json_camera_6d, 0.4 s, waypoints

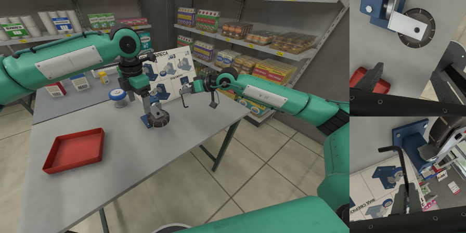R 37 -117 628, -77 13 62, -59 22 -78, 6. L -132 -48 490, -1 73 68, 70 49 -52, 90. Base. Camera 1375, 0 -73 -69
{"right": {"position": [0.037, -0.117, 0.628], "rotation": [0.234, 0.968, 0.091, -0.589, 0.215, -0.779], "gripper": 0.006}, "left": {"position": [-0.132, -0.048, 0.490], "rotation": [0.711, -0.477, 0.516, 0.703, 0.491, -0.515], "gripper": 0.090}, "base": [0.000, 0.000, 0.000]}

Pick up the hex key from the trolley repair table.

{"right": {"position": [-0.003, -0.131, 0.581], "rotation": [-0.291, 0.900, -0.324, -0.367, -0.417, -0.831], "gripper": 0.000}, "left": {"position": [-0.132, -0.048, 0.490], "rotation": [0.711, -0.477, 0.516, 0.703, 0.491, -0.515], "gripper": 0.090}, "base": [0.000, 0.000, 0.000]}
